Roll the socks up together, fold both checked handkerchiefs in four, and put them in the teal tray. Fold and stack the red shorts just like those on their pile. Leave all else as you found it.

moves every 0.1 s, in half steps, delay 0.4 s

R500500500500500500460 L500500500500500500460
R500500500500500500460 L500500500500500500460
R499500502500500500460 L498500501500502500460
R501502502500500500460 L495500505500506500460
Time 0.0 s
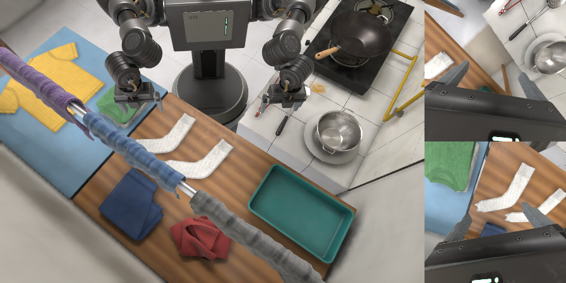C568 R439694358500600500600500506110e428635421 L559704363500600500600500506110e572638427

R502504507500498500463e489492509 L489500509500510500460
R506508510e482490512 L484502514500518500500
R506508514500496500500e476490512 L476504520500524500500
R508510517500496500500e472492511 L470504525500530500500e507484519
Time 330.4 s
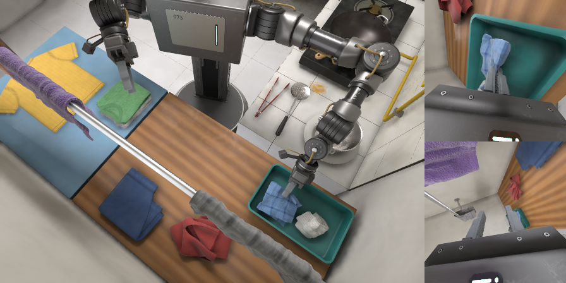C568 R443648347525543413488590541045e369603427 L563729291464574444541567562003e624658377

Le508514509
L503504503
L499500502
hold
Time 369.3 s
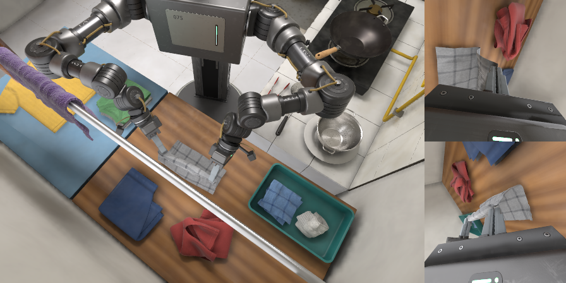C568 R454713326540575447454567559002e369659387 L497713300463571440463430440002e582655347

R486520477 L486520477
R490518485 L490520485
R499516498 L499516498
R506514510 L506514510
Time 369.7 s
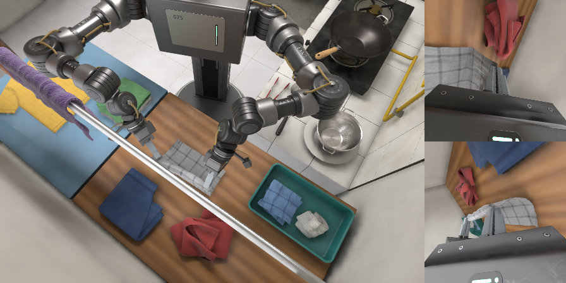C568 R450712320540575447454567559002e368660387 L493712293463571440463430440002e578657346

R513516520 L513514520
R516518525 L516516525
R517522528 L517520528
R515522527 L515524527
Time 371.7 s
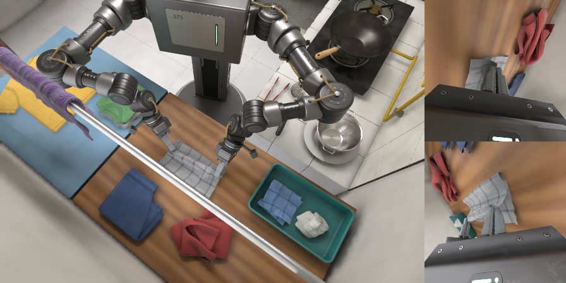C568 R460733337540574447455567559002e372673384 L503733310463571440463429440002e591669349

R505510512 L507510512
R502506507
L501502502
hold
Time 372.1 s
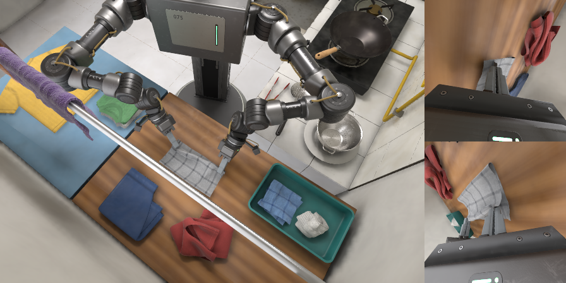C568 R463736341540574447455567559002e374675383 L506736315463571440463429440002e593671350

hold
hold
R501500502
R503500505 L501498502
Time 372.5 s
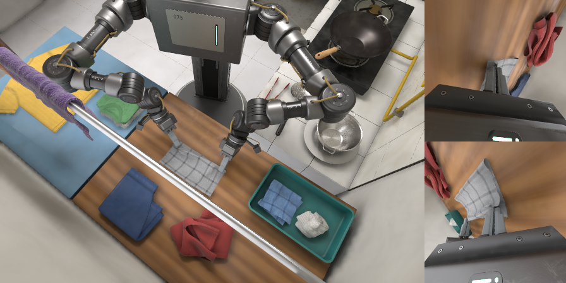C568 R464737342540575447455567559002e374676383 L507737316463571440463429440002e593672350

R504500507
R505500512501500498500 L503500505
R506500514 L505500505
R506500514 L505500505
R508500515 L505500504
R508500515 L505500504
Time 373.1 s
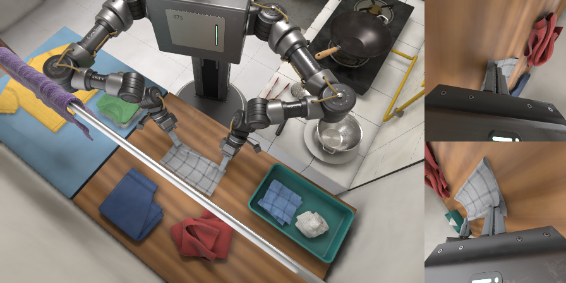C568 R464737343540574447455567559002e374676382 L507737316463571440463429440002e594671351

R506500510 L503500505
R503500505
L501500502
R499500502
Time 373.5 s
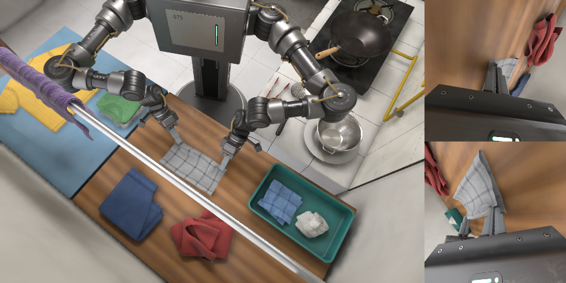C568 R466737346541574447455567559002e376676382 L508737317463571440463429440002e595672351

hold
hold
hold
R500498500500502500516 L500500500500500500516
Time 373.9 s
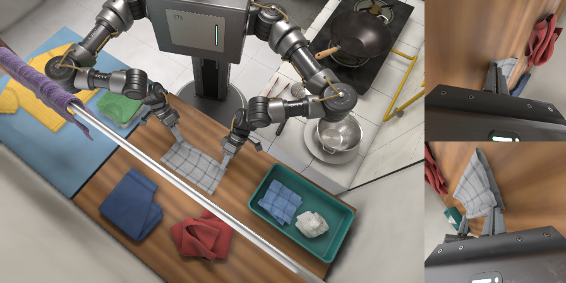C568 R466737347541574447455567559002e376675381 L508737318463571440463429440002e595672351

hold
hold
hold
hold
L498498499
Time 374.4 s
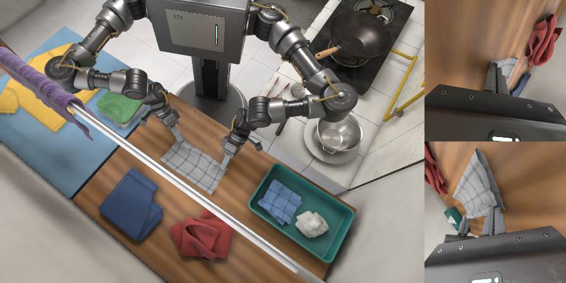C568 R466737347541574447456567559007e376675381 L508737318463571440463429440011e595672351

R499498502
L500498500
R495496505 L503498503
R489496509499500502500 L506496508
R485496515 L509494513
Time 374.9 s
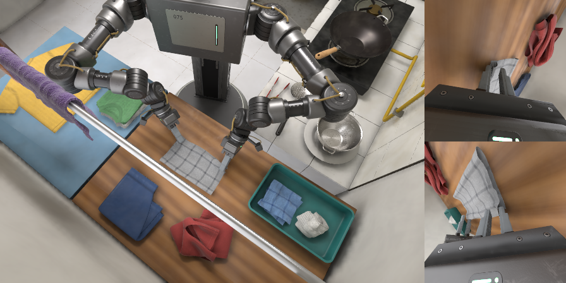C568 R466737347541574447456567559018e376675381 L508737318463571440463429440018e595672351

R482496520 L510494517
R478492519 L511494520499500502500
R474488518 L510492517
R473480515 L508486515
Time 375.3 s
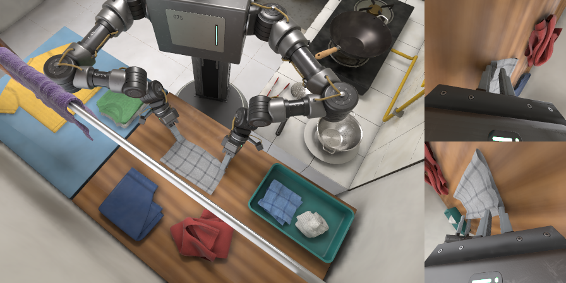C568 R465737349540574447455567559018e376674381 L509737318463571440463429440018e595671351

R470470510 L505480512
R467462505 L502476513
R466456501 L499474510
R466458501 L500474508
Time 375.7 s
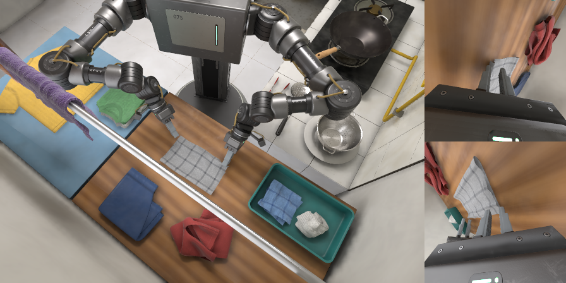C568 R460734352540574446455567559018e371672384 L511735322462570440463429440018e598670353

R469462500 L500476506
R477472502 L500480506
R485482500 L499488504
R494490500 L499494502
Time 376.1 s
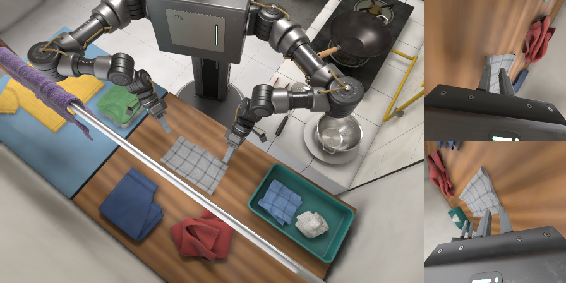C568 R453726353540574446455567559018e365665389 L511730324462570440463429440018e597665352

hold
hold
hold
L498500499501502498540
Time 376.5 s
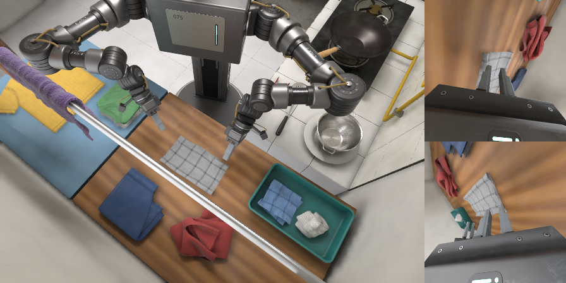C568 R450722353540574446455567559018e361662392 L511727325462570440463429440018e596662352

L494500498501508496540
L488498499503518490540
L485496500502526484540e501488502
L482494499503532482540e498482501
L480494498504536480540e492486498
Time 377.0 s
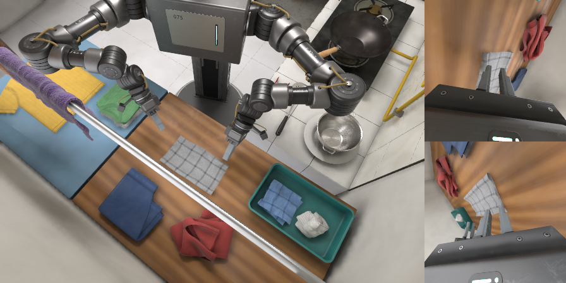C568 R450722353540574446455567559018e361662392 L511727325462571441461430440027e596662352

L480496498505536481529e488486497
L480496498506538479500e483486493
L480496498504536478500
L480494496504536480500
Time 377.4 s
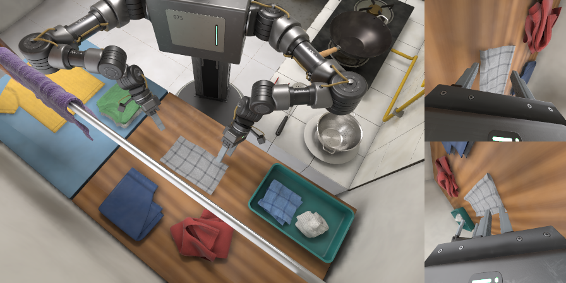C568 R450722353540574446455567559018e361662392 L508726325460577450442436449085e596660352

L480496498504536480500
L482496497505536481500
L482496499506536479500
L480498498504538478500
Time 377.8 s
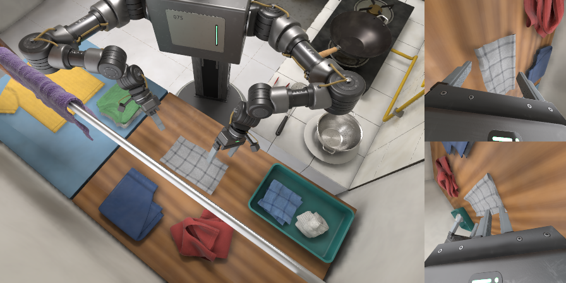C568 R450722353540574446455567559018e361662392 L504726324460584463423447464100e591657351

L474502497504538478500
L468508495504536480500
L464512494504536480500
L464516494504536480500
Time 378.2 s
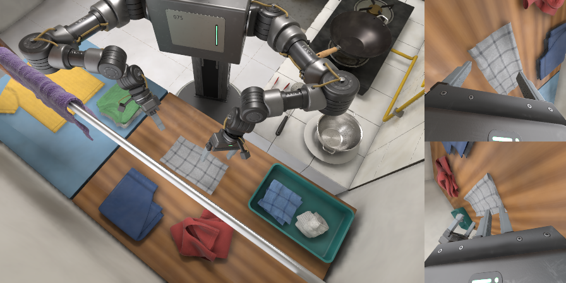C568 R450722353540574446455567559018e361662392 L500725324465590475410460484100e584654348

L465514492504536478500e421482486
L465514492504536478500e418482489
L465514492504536480500e415484492
L462514493504536480500
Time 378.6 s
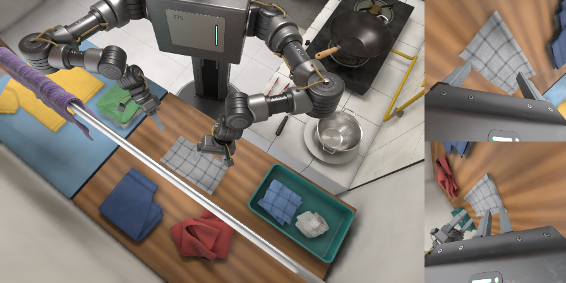C568 R450722353540574446455567559018e361662392 L494727323472595485404473506100e572651345

R500500500 L465512492504536480500
L465514492504536478500
L467514493504534480500e402486510
L467516493503532482500e404482516
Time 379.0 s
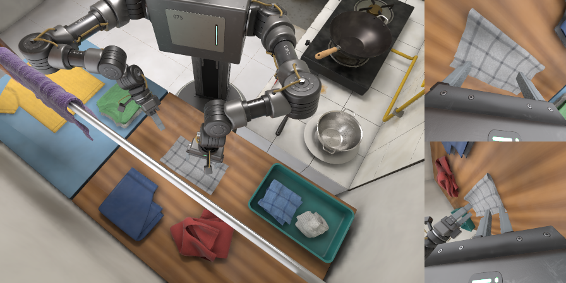C568 R450722353540574446455567559018e361662392 L487730321482598493405485527100e559649343

L476516491502524486500e425492514
L485520494502516492500e452506507
L493524496e475512501
L497528495501502498500e490516499
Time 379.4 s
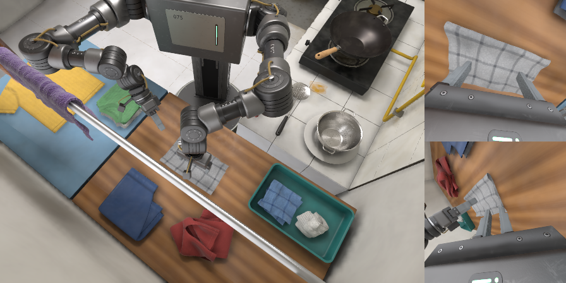C568 R450722353540574446455567559018e361662392 L480733320496600499414497551100e536646345

L497526495
L495522495
L494514492
L493508490
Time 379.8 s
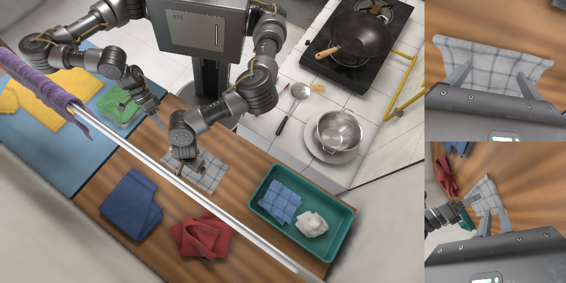C568 R450722353540574446455567559018e361662392 L478738319500600500418500557100e529648346

L491502487
L489500487
L489500487
L491498487
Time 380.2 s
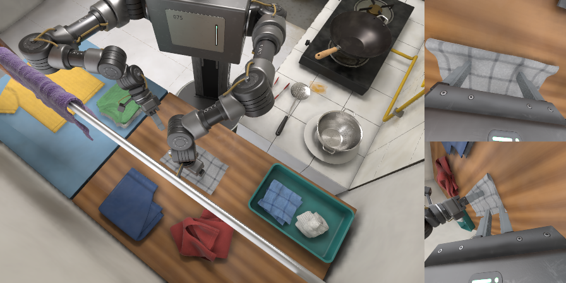C568 R450722353540574446455567559018e361662392 L476741317500600500418500557100e527650346

L493494490
L496486493
L497480495
L499476498
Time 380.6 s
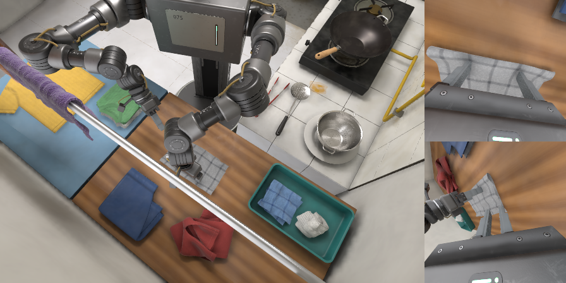C568 R450722353540574446455567559018e361662392 L474741314501600500418500557100e523651347

L500480500
L500488500
hold
L500498500
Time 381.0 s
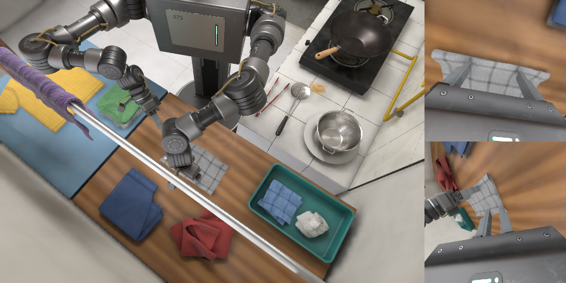C568 R450722353540574446455567559018e361662392 L474738313501600500418500557100e522649348

hold
hold
L511508513499500502500
L518516526
L519522528
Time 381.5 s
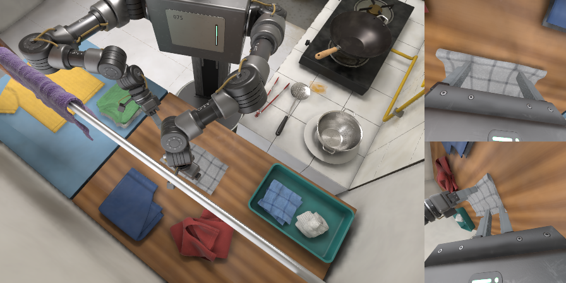C568 R450722353540574447455567559018e361662392 L474736313500600500418500557100e522648348

L515520521
L507518512
L503514505
hold
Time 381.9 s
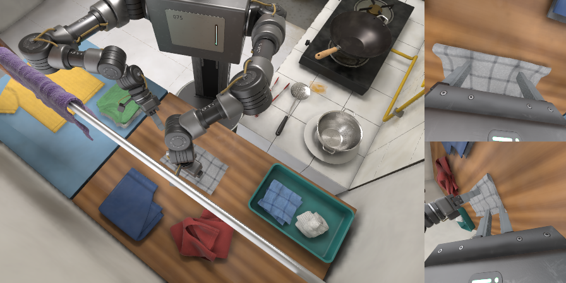C568 R450722353540574446455567559018e361662392 L476738317500600500418500557100e527649346

L501504498
L498500493
L494500492
L493500490
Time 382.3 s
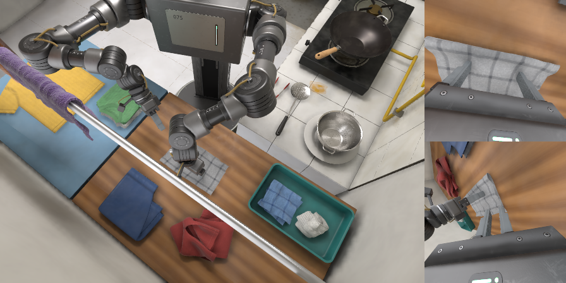C568 R450722353540574446455567559018e361662392 L477741318500600500418500557100e529651345

L491500489
L491500489
L491500489
L493500488
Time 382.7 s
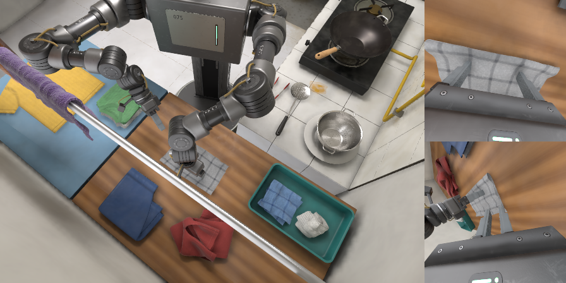C568 R450722353540574446455567559018e361662392 L476741317500600500418500557100e528651345

L493498488
L494498492
L497498495
L501494498
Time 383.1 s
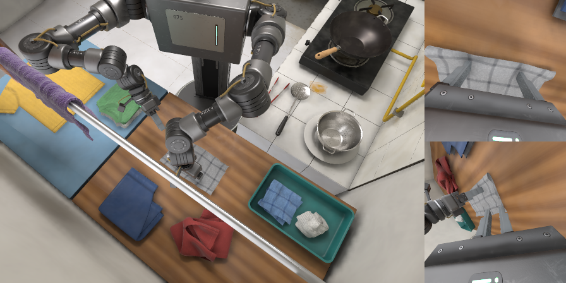C568 R450722353540574446455567559018e361662392 L475742315500600500418500557100e524652346

L502488501
L501480502
L501476504
L501482504
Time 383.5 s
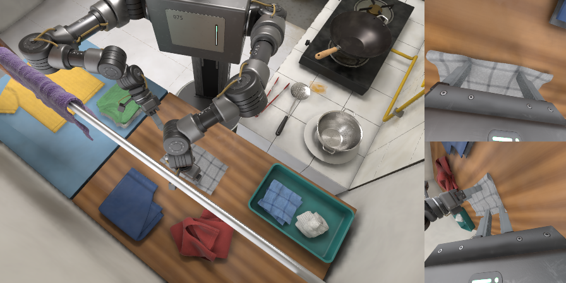C568 R450722353540574446455567559018e361662392 L474741313500600500418500557100e523652347

hold
hold
hold
L503500503500500500474
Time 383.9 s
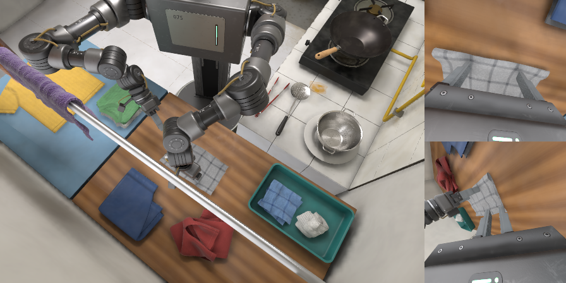C568 R450722353540574446455567559018e361662392 L474737314500600500418500557100e524649347

L506500508
L512500516
L518502526
L520502531500498500500
L520502531
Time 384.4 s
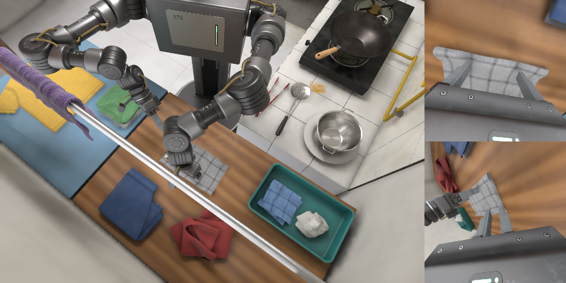C568 R450722353540574446455567559018e361662392 L475737315500600500418500557086e525649347

L518506524
L512512518
L507518510
L503520505
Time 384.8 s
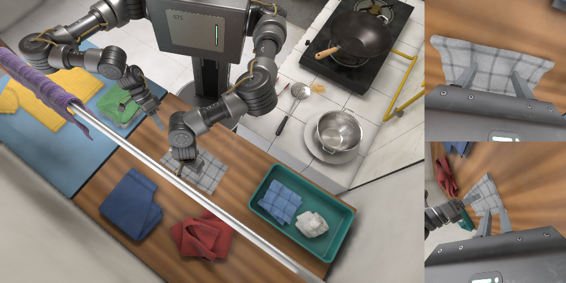C568 R450722353540574446455567559018e361662392 L478738319500600500417500556074e530648346

L500514500
L500508500
L500504500
hold
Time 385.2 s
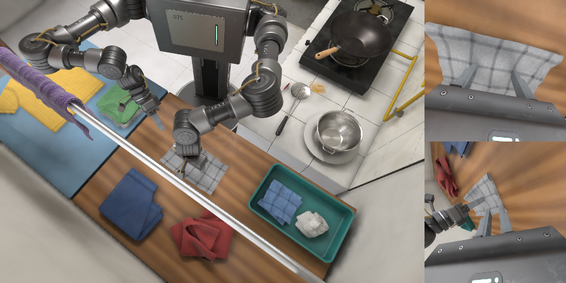C568 R450722353540574446455567559018e361662392 L480741322500600500417500556074e534650345

hold
hold
hold
L500504500
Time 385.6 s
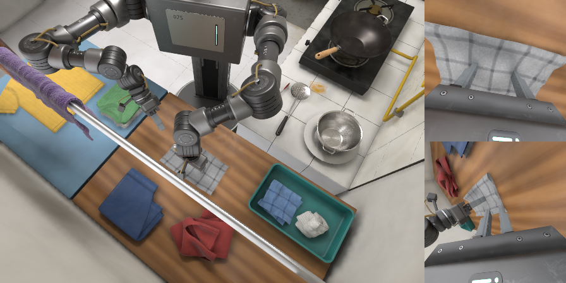C568 R450722353540574446455567559018e361662392 L480742322500600500417500556074e533650344

L500506500
L500506500
L500508500
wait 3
L500506500501500498490
L500506500501500498490
L500506500500500500490
L502506499500500500490
L502506499500500500490
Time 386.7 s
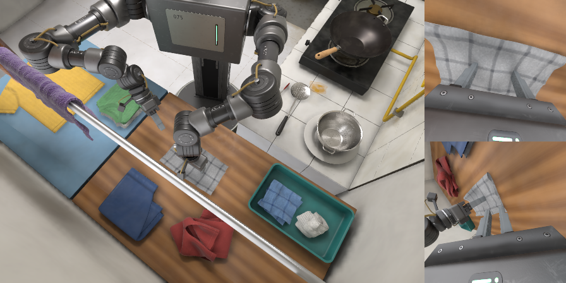C568 R450722353540574446455567559018e361662392 L480742322500600500417500556074e533651344

L500508500500500500490
L500508500500500500490
L500506500500500500490
L502506501500500500490
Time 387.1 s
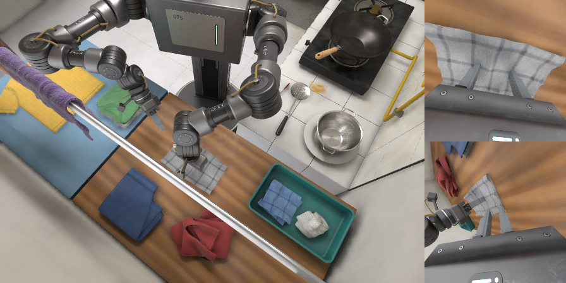C568 R450722353540574446455567559018e361662392 L480742322500600500417500556054e533651344

L502506501500500500490
L500508500500500500490
L500506500501500498490
L500506500501500498490
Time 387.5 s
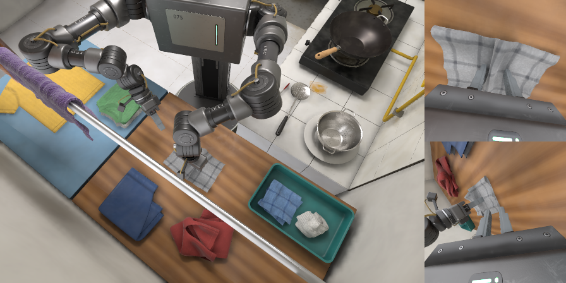C568 R450722353540574446455567559018e361662392 L480742322500600500417500556034e533651344

L500508500500500500491
L502508501500500500492
L502506501500500500495
L502506501502500501495
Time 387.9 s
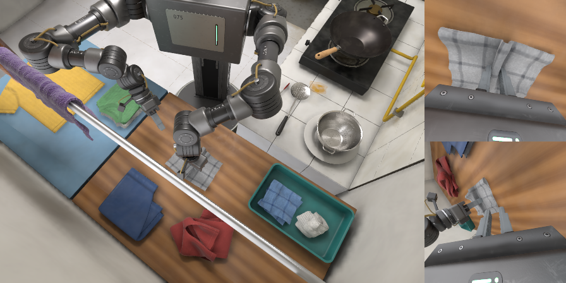C568 R450722353540574446455567559018e361662392 L480742322500600500417500556015e533651344

L500508500
hold
hold
L500506500
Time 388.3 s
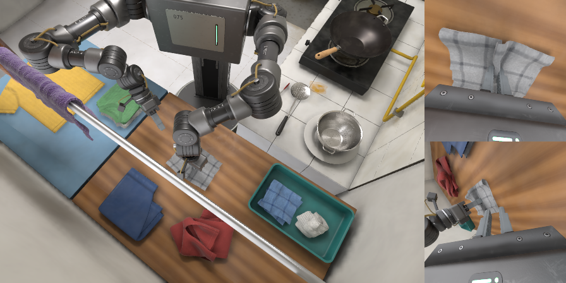C568 R450722353540574446455567559018e361662392 L480742322500600499417500556009e533651344

hold
hold
L500508500
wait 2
L500502500
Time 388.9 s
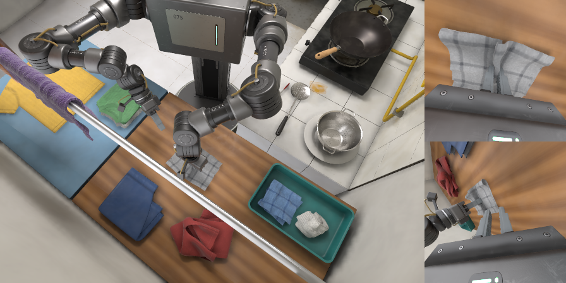C568 R450722353540574446455567559018e361662392 L480742322500600500417500556009e533651344

L500504500
L500500500
L500494500
L500484500
L500472500
L501466502
L501462502
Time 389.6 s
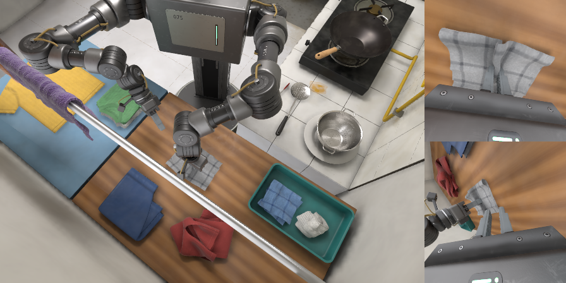C568 R450722353540574446455567559018e361662392 L480741322500600500417500556008e533650344

L502462501
L501460498501500498500
L502458499e496462513
L506456500e499454516
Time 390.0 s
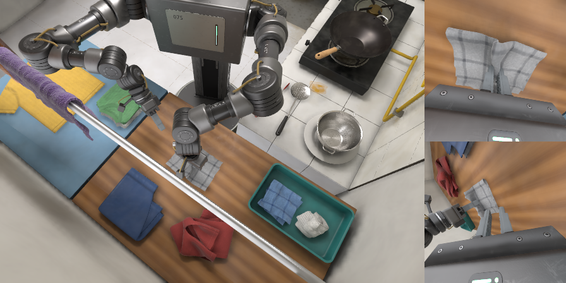C568 R450722353540574446455567559018e361662392 L480736322500600500417500556008e534647345

L511452499e508452517
L513450498e513462514
L516446496
L518446495
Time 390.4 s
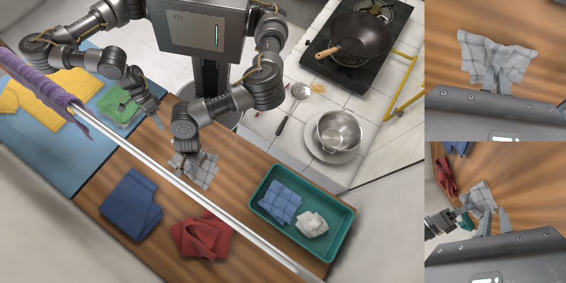C568 R450722353540574447455567559018e361662392 L480727322500600500417500556008e534640348

L518444495e513456518
L518444495e510450524
L516448496e506456523
L514454496
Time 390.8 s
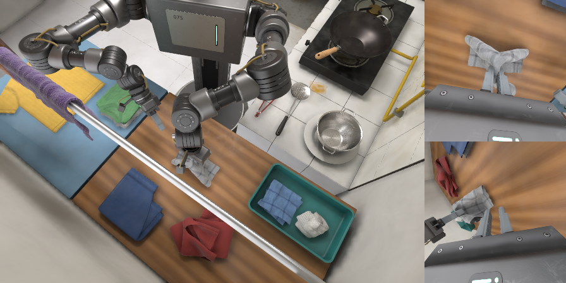C568 R450722353540574447455567559018e361662392 L483719321500600500417500556008e536634350

L511464497
L509474498
L506484500
L504490499
